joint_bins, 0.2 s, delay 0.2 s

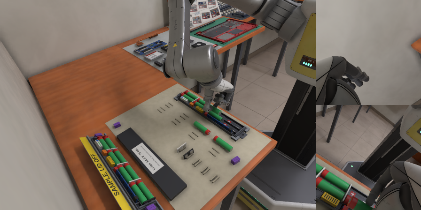R joints 112 54 -123 96 -38 77 40, 507 -168 61, 13 0 -99, -99 6 -13, 4, tips 17 36 122, 19 63 124, 7 48 68, -11 46 61. L joints 78 72 -36 114 79 -99 56, 624 299 307, 0 0 -100, -100 0 0, 104, tips 9 10 133, 25 -112 135, 6 -113 135, -11 -113 131. Torso joints 601. Base. Camera 930 140 530, -41 -64 -65, -79 61 -10

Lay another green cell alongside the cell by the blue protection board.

127 131 127 137 122 118 134 0 128 128 128 128 128 128 128 128 128 128 128 128 128 128 128 128 128 128 128 255 128 128 128 128 128 128 128 128 128 128 128 128 128 128 128 128
